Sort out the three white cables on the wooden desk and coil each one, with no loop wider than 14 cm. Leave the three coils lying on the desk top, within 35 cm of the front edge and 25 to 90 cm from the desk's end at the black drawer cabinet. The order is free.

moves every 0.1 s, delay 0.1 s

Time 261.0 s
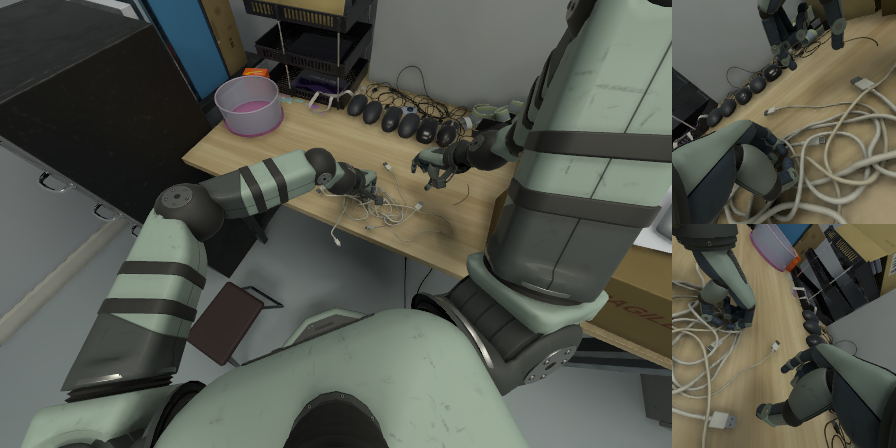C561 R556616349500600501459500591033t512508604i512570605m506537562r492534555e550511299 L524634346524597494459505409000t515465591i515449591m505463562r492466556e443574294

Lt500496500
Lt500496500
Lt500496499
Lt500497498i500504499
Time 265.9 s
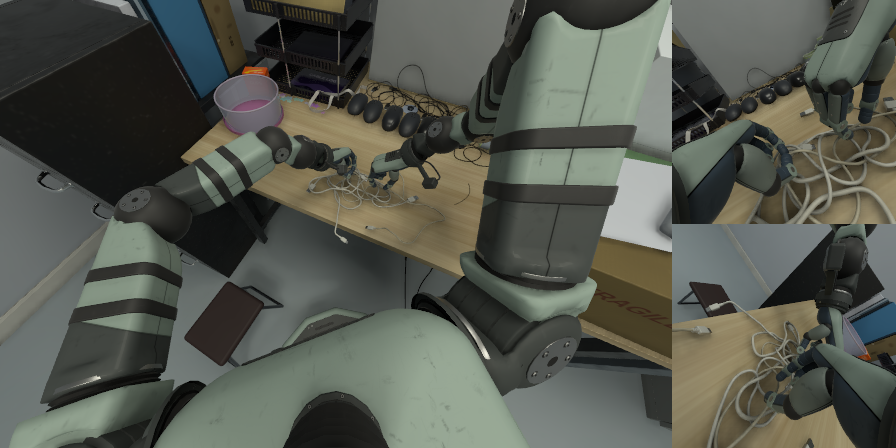C561 R530621347500600500403500526009t513523604i513554605m505537562r492533555e547518308 L511625357542590489460507409000t515461591i516451591m505462553r492464547e431573292

hold
hold
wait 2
R500499500
hold
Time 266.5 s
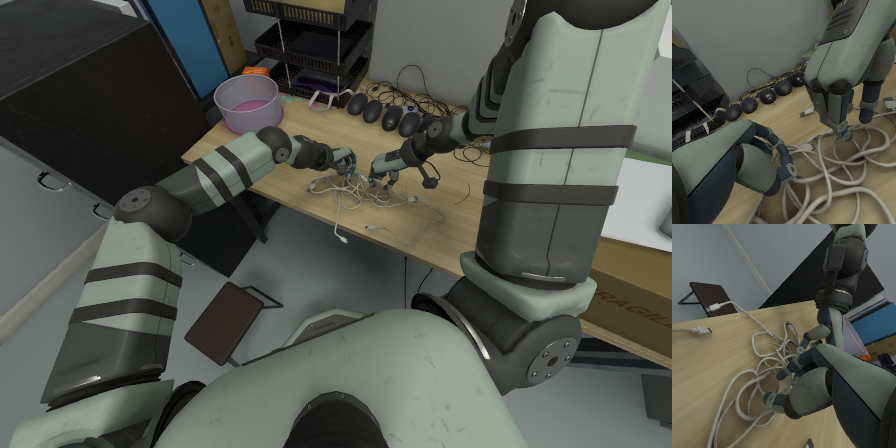C561 R530621347500600500403500526011t513523604i513556605m505537562r492533555e547518308 L511625357542590489460508409000t515461591i516451591m505462553r492464547e431573292

hold
hold
R500505501
R501510503
R501512502
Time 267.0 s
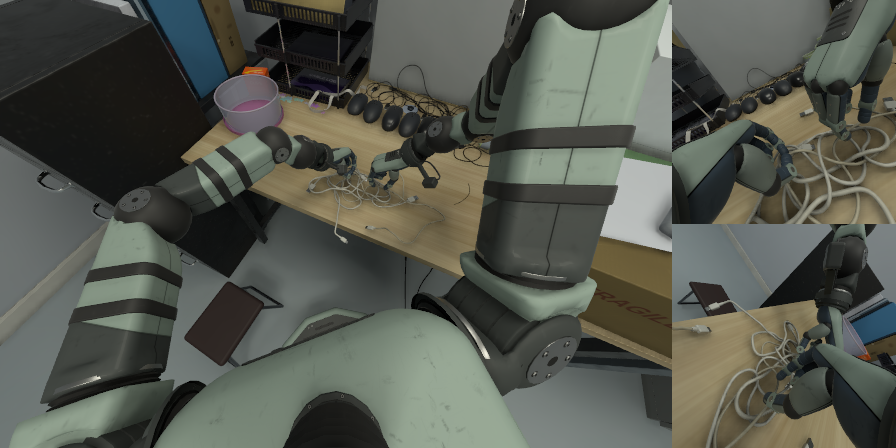C561 R530622347500600500403500526011t513523604i513556605m505537562r492533555e547519309 L511624357542590489460508409000t515461591i516451591m505462553r492464547e431573292

R500512500
R499512499
R499511499 L498499499
R500507499 L493501505502499499500
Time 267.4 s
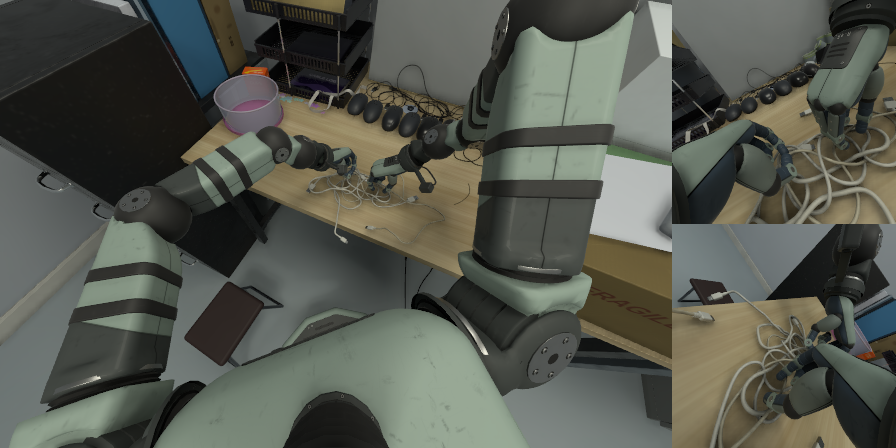C561 R530627348500600500403500526011t513523604i513556605m505537562r492533555e548523312 L511625357542590489460507409000t515461591i516451591m505462553r492464547e431573292

L486503511503497499500
L482503514503497499500e496509499
L483502514504497498500
L483503514504497498500
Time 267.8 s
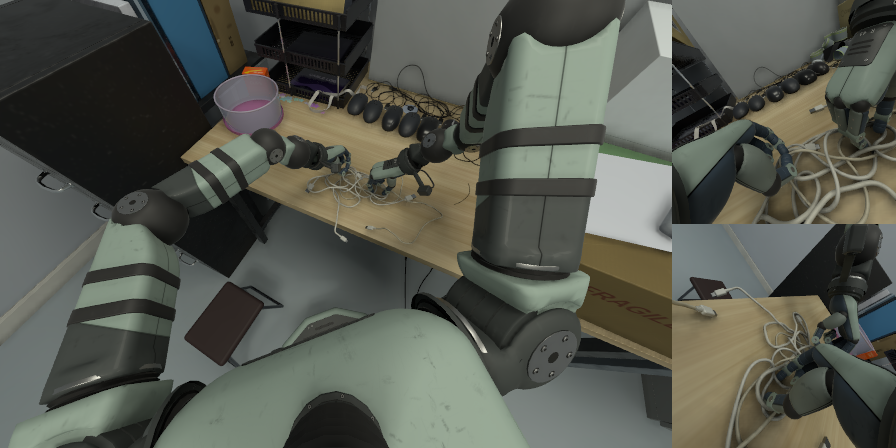C561 R530629348500600500403500526011t513523604i513556605m505537562r492533555e548524313 L505626363543590494463512408000t515461591i516451591m505462553r492464547e428576291

Rt500499500 L482502515504496499500
L482501516503496499500
Ri499501500 L481500516503495498500
Rt499498501i499500500 L480500517504495498500
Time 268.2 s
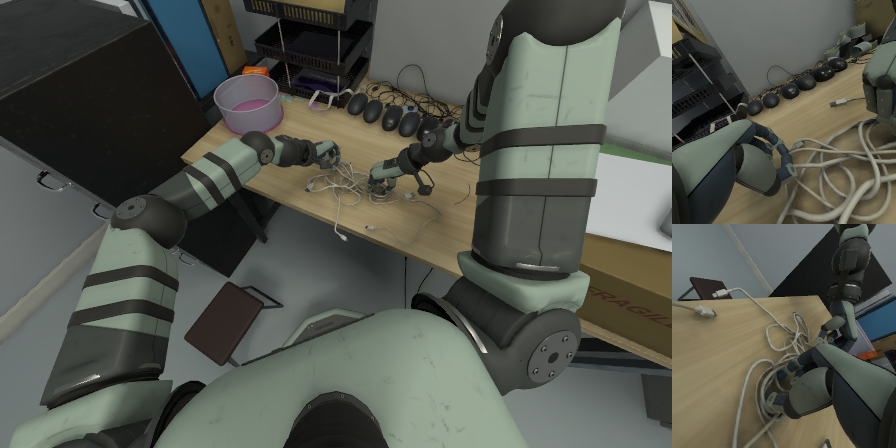C561 R530629348500600500403500526011t513523604i513557605m505537562r492533555e548524313 L499627369545589500468516407000t516461591i516451591m505462553r492464547e427577291

R500499498500500500500 L478500518504495499500
Rt499495501i500498500 L478499519504495499500
Ri500499500 L482498516503495499500
Rt500495500 L489499509
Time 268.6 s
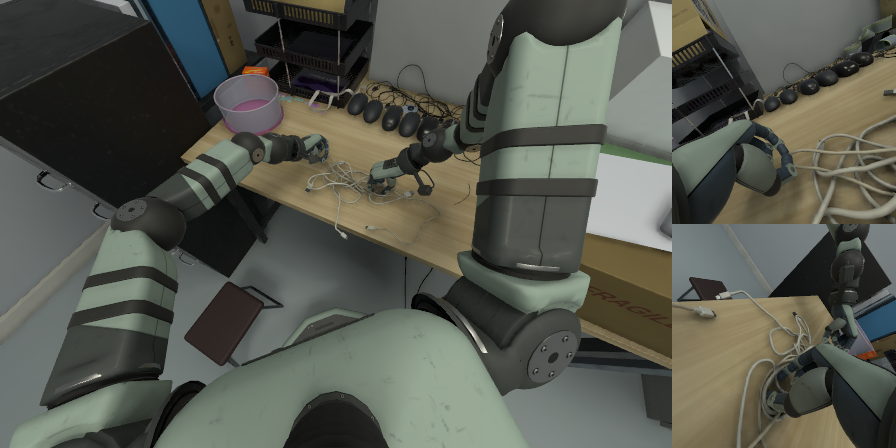C561 R530629348500600500403500526011t512524604i512556605m505537562r492533555e548524313 L490627378547588509475522406000t516462591i516451591m505462553r492464547e426578291

hold
L499499499501500500500
Rt500497501
hold
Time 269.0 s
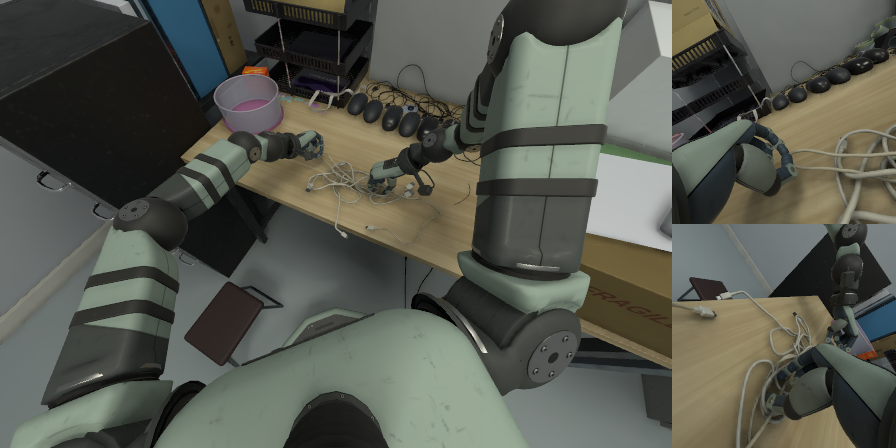C561 R530629348500600500403500526012t512521604i513556605m505537562r492533555e548524313 L488627380547588510477523405000t516462591i516451591m505462553r492464547e426578291

Ri500501500 L499499500
L493498504501499499500
L486498508501498499500
Rt501498500 L481499510501497499500
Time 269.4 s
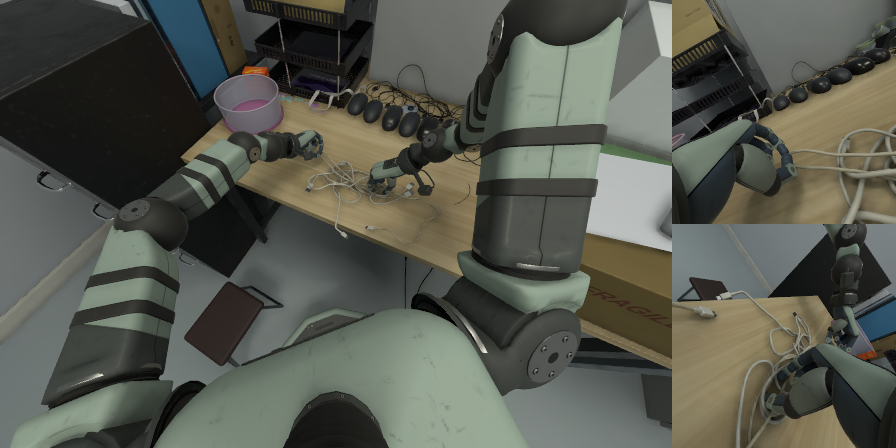C561 R530629348500600500403500526013t512521605i513556605m505537562r492533555e548524313 L487627381548587511478524406000t516462591i516451591m505462553r492464547e426578291

Rt501499500i500501500 L481498511502497500500
L481498511502498500500
L482498511502498499500
L482498510502497499500
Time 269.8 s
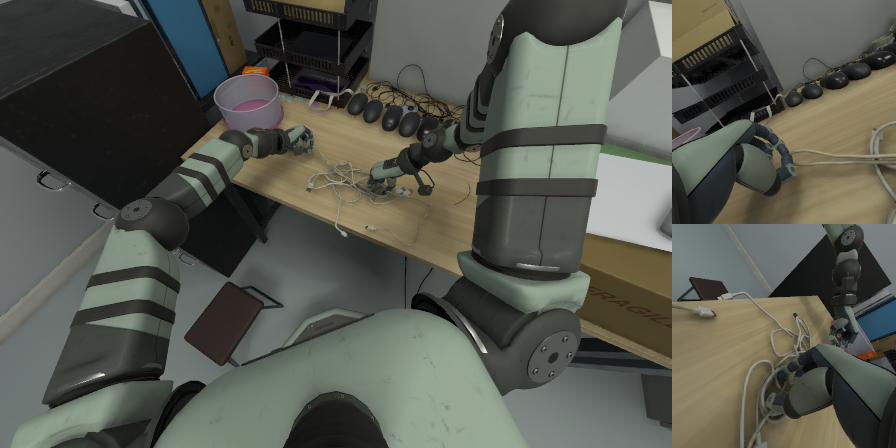C561 R530629348500600500403500526012t513522605i513556605m505537562r492533555e548524313 L479626387548587515482526405000t516462591i516451591m505462553r492464547e428578291

L482498510502497500500
Rt499498500 L481498510502498500500
Rt499498500 L482498510502498499500
L482499510502497499500
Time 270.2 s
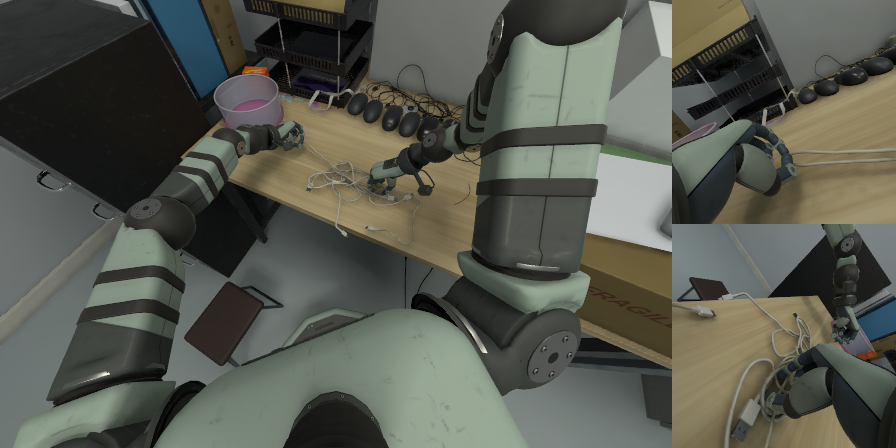C561 R530629348500600500403500526012t513522604i513557605m505537562r492533555e548524313 L471626392548586519485529405000t516462591i516451591m505462553r492464547e432579292

R500500499 L483498509502497500500
L489498504e527503504
Le517502502
Ri499500500 L500499497
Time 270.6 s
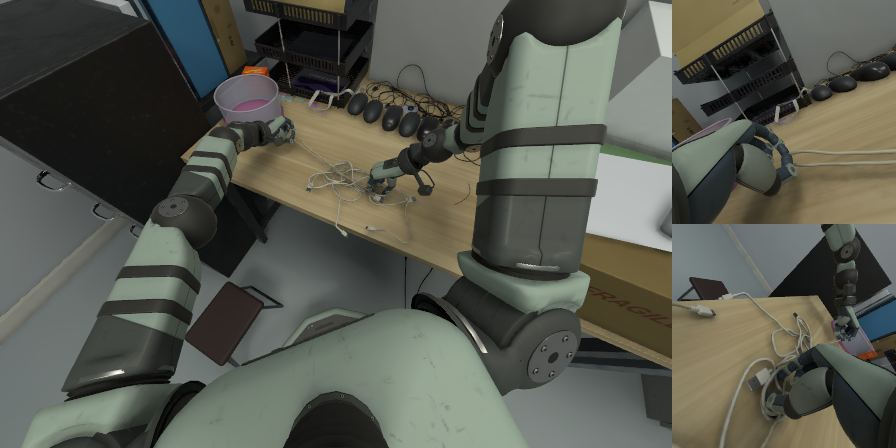C561 R530629348500600500403500526012t513522604i513557605m505537562r492533555e548524313 L466626397547585522488531406000t516462591i516451591m505462553r492464547e439580293

hold
hold
hold
hold
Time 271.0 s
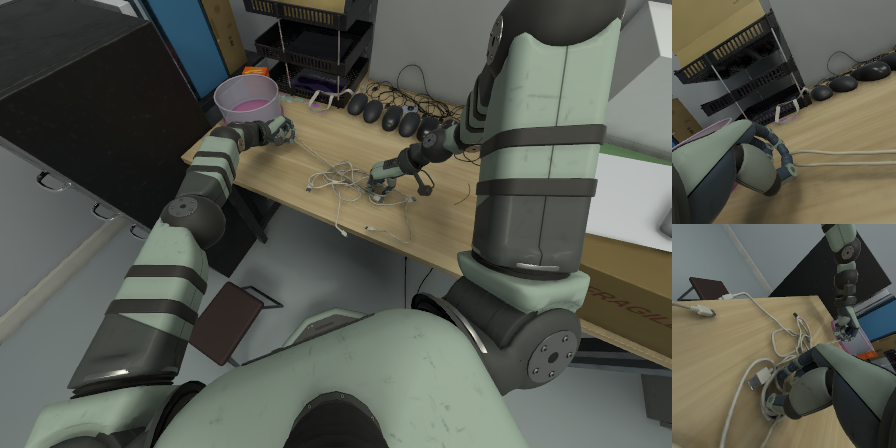C561 R530629348500600500403500526012t513522604i512557605m505537562r492533555e548524313 L466626397547585522488531406000t516462591i516451591m505462553r492464547e441580293

hold
hold
hold
L492499494501497502500
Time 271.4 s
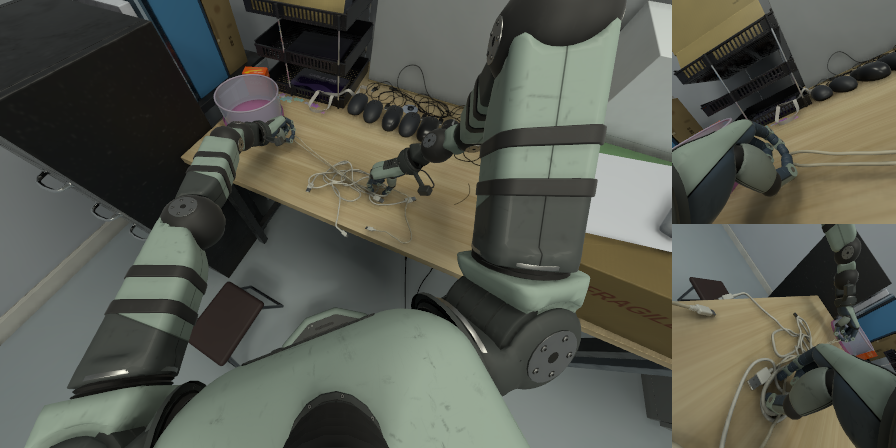C561 R530629348500600500403500526012t513522604i512557605m505537562r492533555e548524313 L466626397547585522488531406000t516462591i516451591m505462553r492464547e441580293

L484497492502495506500e451495492
Ri500500501 L478493491503493508500e453493490
L480495490503493508500e468495492
L480494491503493508500e475497491
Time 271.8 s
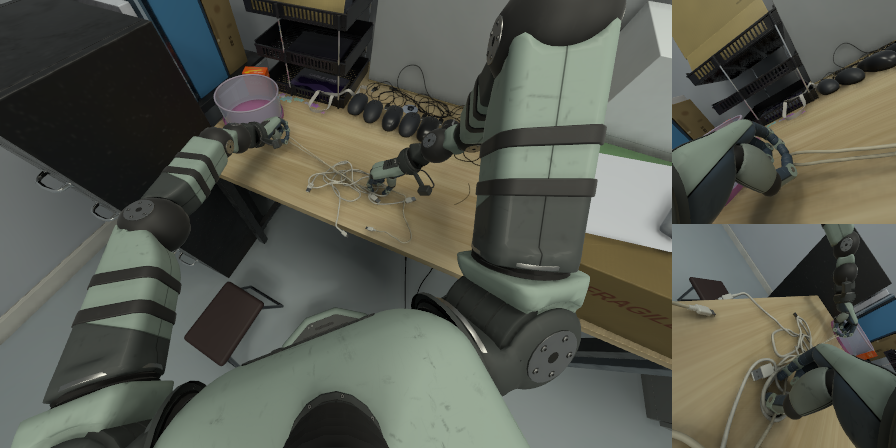C561 R530629348500600500403500526013t513522604i512557605m505537562r492533555e548524313 L461625395540588527492532406000t516462591i516451591m505462553r492464547e426578290

L479495492503493509500
Ri501499499 L480496492502493509500
L481496492502493508500
L487497494502495505500
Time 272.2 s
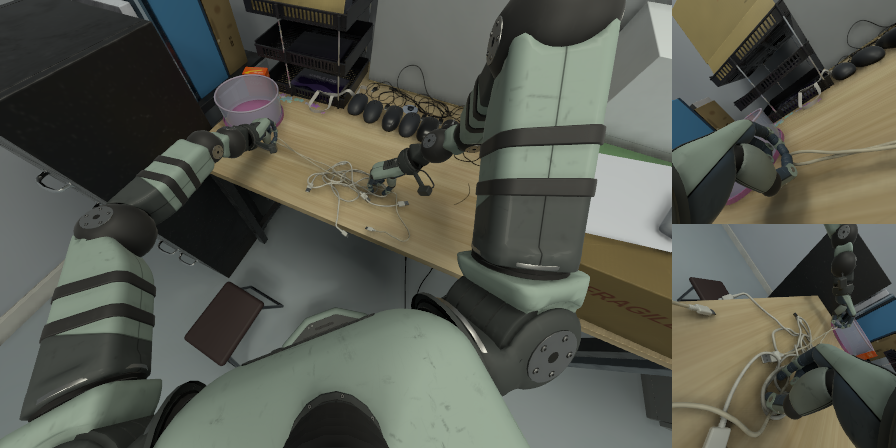C561 R530629348500600500403500526012t513522604i513557606m505537562r492533555e548524313 L451624392523591535498536407000t516462591i516451591m505462553r492464547e414576286

hold
Ri499500500
hold
hold
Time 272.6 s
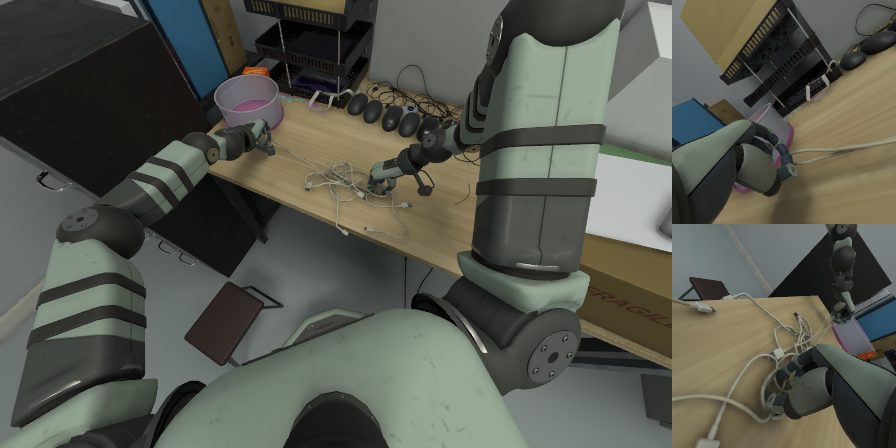C561 R530629348500600500403500526012t513522604i513556605m505537562r492533555e548524313 L448623391519591537500537407000t516462591i516451591m505462553r492464547e413575285

Rt500497501
hold
hold
hold
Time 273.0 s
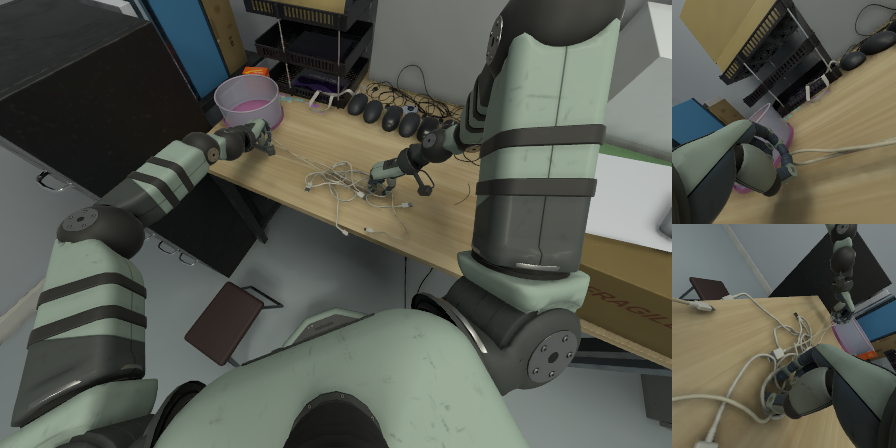C561 R530629348500600500403500526012t513522605i513556605m505537562r492533555e548524313 L448623391519591536500537407000t516462591i516451591m505462553r492464547e413575285

hold
hold
hold
hold
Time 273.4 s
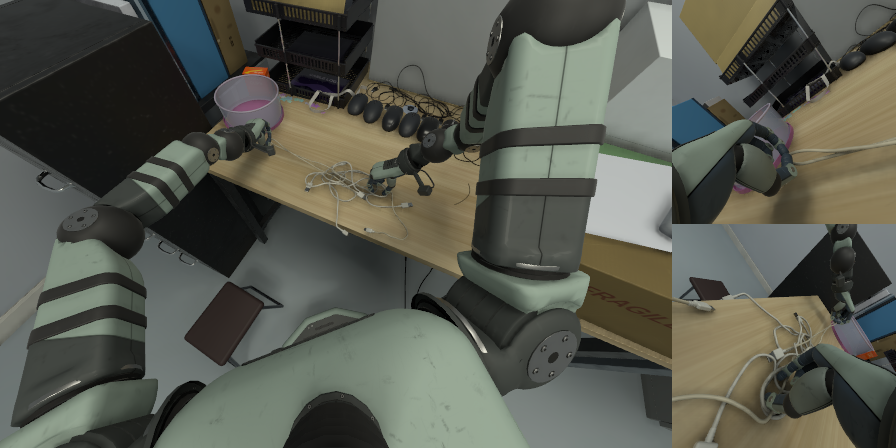C561 R530629348500600500403500526012t513522605i513556605m505537562r492533555e548524313 L448623391519591536500537407000t516462591i516451591m505462553r492464547e413575285

hold
hold
hold
hold
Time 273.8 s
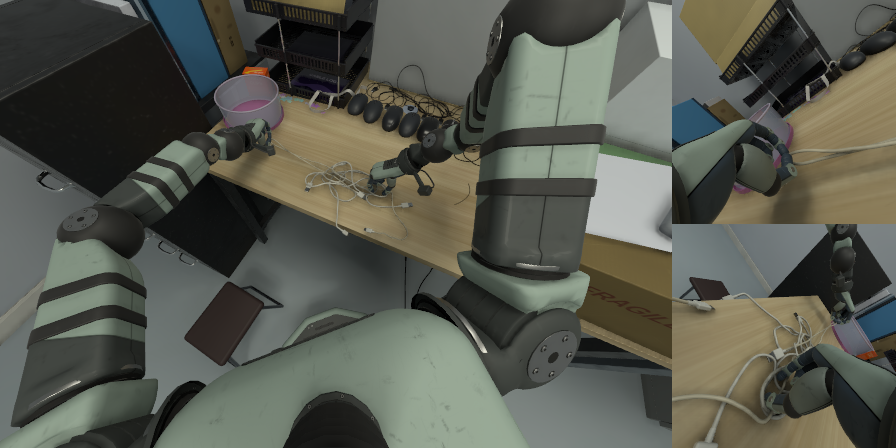C561 R530629348500600500403500526012t513522605i513556605m505537562r492533555e548524313 L448623391519591536500537407000t516462591i516451591m505462553r492464547e413575285

hold
R501500498 L500499499
R507500494t499497500 L501497499
R514499490 L501494500
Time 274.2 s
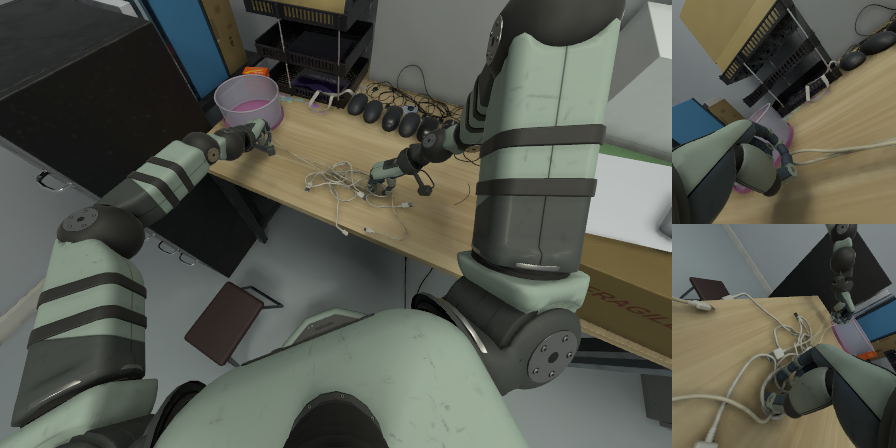C561 R531629348500600500403500526012t512522605i513556605m505537562r492533555e549524313 L448623391519591536500537407000t516462591i516451591m505462553r492464547e413575285

R518499488t500497500 L500491500
R518499488 L500491500
R517499489 L499492500
R517499489e507501500 L498492501
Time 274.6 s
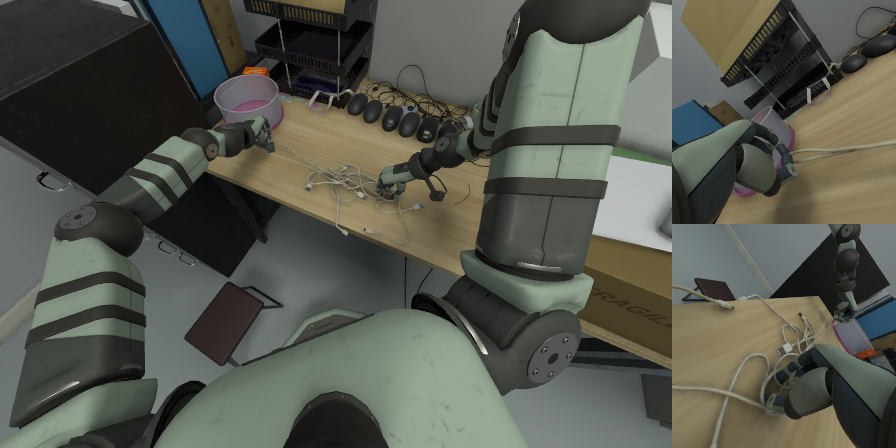C561 R538629343500600500403500526011t512523604i512556605m505537562r492533555e553523312 L449621391519591536500537407000t516462591i516451591m505462553r492464547e413574286

R519500488t500495501 L497491501
R517500488 L499492500
R510499492t500495501
R504499497
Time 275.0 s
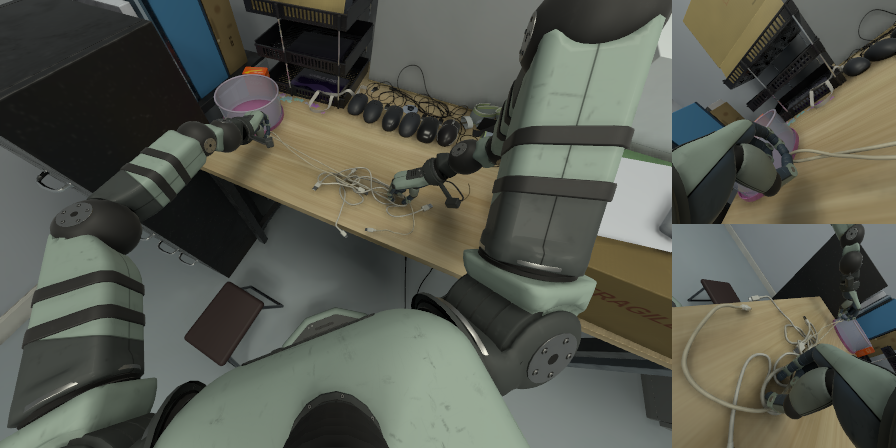C561 R545629339500600500403500526011t512523604i512557605m505537562r492533555e556523312 L448618392519591536500537407000t516462591i516451591m505462553r492464547e414572286

Rt501495501 L499499499
hold
Ri500501500
hold
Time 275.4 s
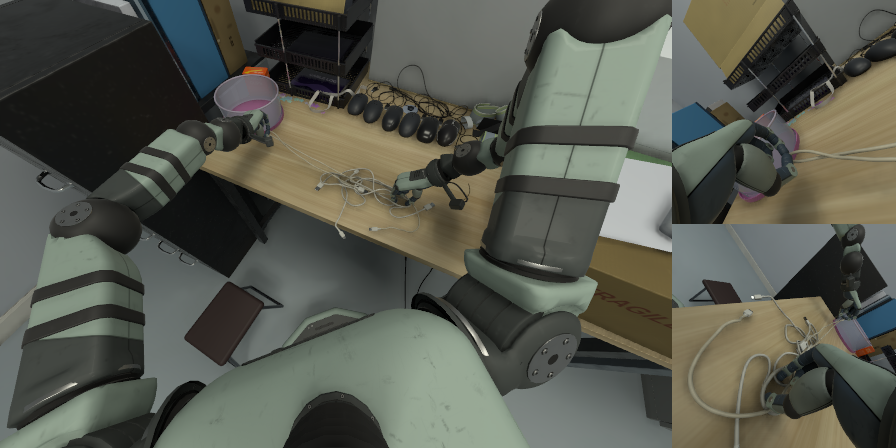C561 R545629339500600500403500526012t513522605i513556605m505537562r492533555e556523312 L448618392519591536500537407000t516462591i516451591m505462553r492464547e414572286

Rt500496500
hold
hold
hold
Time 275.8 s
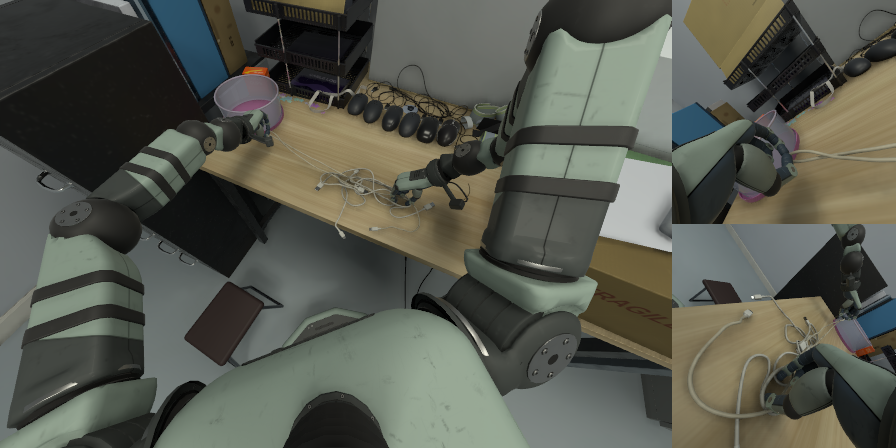C561 R545629339500600500403500526013t513521604i513556605m505537562r492533555e556523312 L448618392519591536500537407000t516462591i516451591m505462553r492464547e414572286

Rt500497500
hold
Rt500498501
Ri500499500
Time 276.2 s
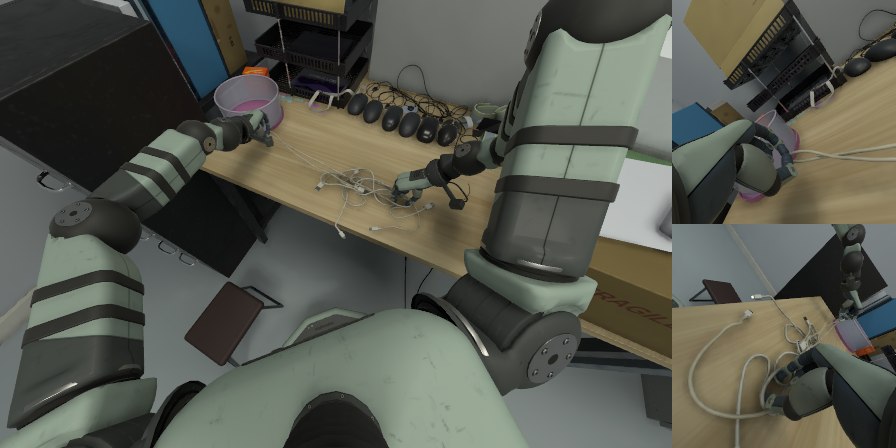C561 R545629339500600500403500526013t513521604i513556605m505537562r492533555e556523312 L448618392519591536500537407000t516462591i516451591m505462553r492464547e414572286

Rt500504500i500495499m500500499
Rt500509498i501491498m501500497r500500498
Rt500507498i501493498 L500499499
Rt500498500i500504501m500500501r500500501
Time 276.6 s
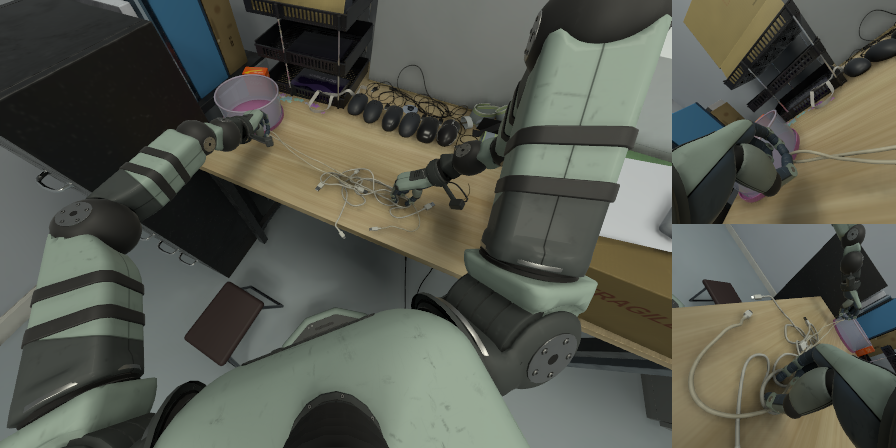C561 R545629339500600500403500526006t513526604i513551604m505537560r492533554e556523312 L448618392519591536500537407000t516462591i516451591m505462553r492464547e414572286

Ri499508501
hold
Ri500503501m500500501
Rt500498501
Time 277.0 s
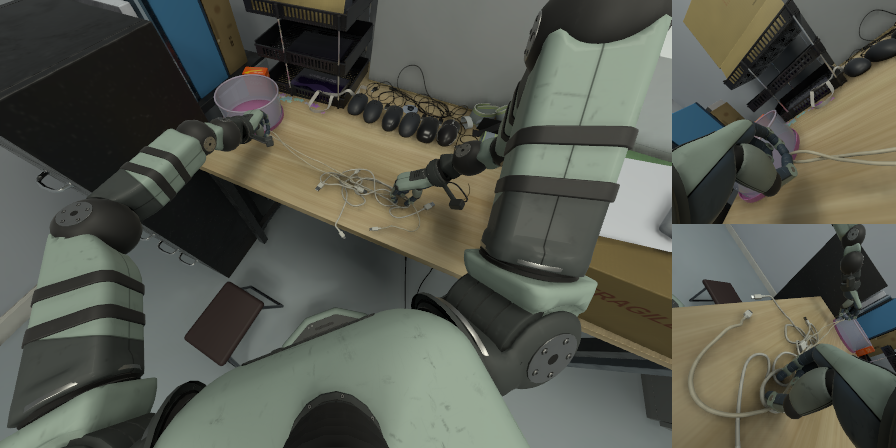C561 R545629339500600500403500526011t513524604i513557605m505537562r492533556e556523312 L448618392519591536500537407000t516462591i516451591m505462553r492464547e414572286

Rt500498501i500499500
Rt500497501
R501500497500501500500 L496499498500499501500
R504500495500502499500 L486498496500496503500
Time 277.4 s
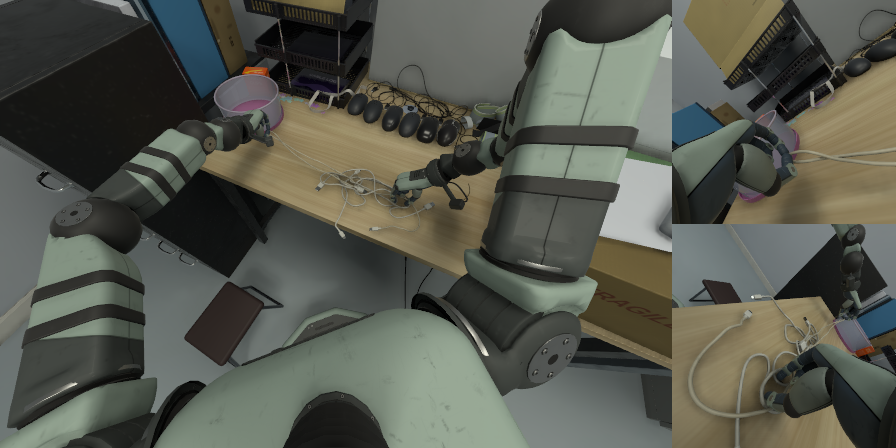C561 R545629339500600500403500526011t513523605i513556605m505537562r492533556e556523312 L448618392519591536500537407000t516462591i516451591m505462553r492464547e414572286

R506500492500503499500t500497500 L477496494501494504500
R507499491500503499500t500496500 L473495493501493504500
R507499491500503499500 L473496493501493504500e489501493
R507500492500503499500t500496500 L474497494501493504500
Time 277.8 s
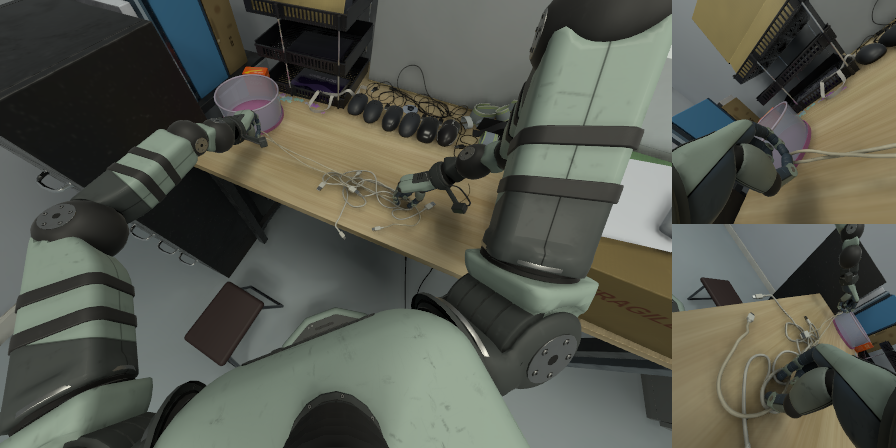C561 R548629336501600500405501530011t512523604i513556605m505537562r492533556e557522311 L439616390511592539506538408000t516462591i516451591m505462553r492464547e408571283

R507500492500503499500 L475497496500493504500
R507499491499504499500t501496501 L475495497500493504500
R508499491499504499500 L474494497500492504500
R507499492500503499500 L474495497499493504500
